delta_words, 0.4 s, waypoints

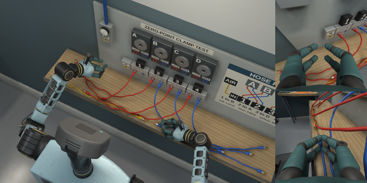R 161 1531 760, -73 41 56, 61 0 80, 0, tips 19 -2 130, 19 7 132, -19 9 133, -19 -7 132. L -146 1384 1004, 67 53 52, 62 0 -79, 17, tips 19 17 131, 19 -16 131, -19 -16 131, -19 17 131. Base. Camera 1559, 2 85 53, 100 -2 0

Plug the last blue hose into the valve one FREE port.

R left 8 up 18 near 15 cw 8t500530477i500454458m500452455r500546457 L away 1 close 1r500500500 B500500500
